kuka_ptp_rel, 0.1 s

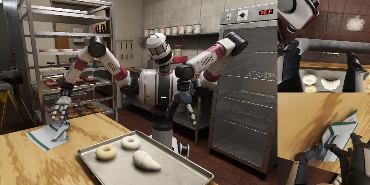R joints 166 20 -71 118 77 -61 -138, 408 -579 930, 56 10 -82, 81 15 57, 0, tips 0 -10 143, 23 78 145, 0 6 143, -23 78 145. L joints 169 22 50 121 138 61 111, 450 90 999, 0 0 -100, 71 70 0, 126, tips 0 76 145, 23 -74 147, 0 -74 147, -23 -74 147. Torso joints 113. Camera 1336 -10 1350, -96 -13 -24, -13 99 0

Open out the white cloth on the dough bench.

R: PTP_REL {A1 0.04, A2 -0.02, A3 -0.05, A4 0.10, A5 0.04, A6 -0.04, A7 -0.11}
L: PTP_REL {A1 0.10, A2 0.01, A3 0.05, A4 0.02, A5 0.04, A6 0.04, A7 0.03}
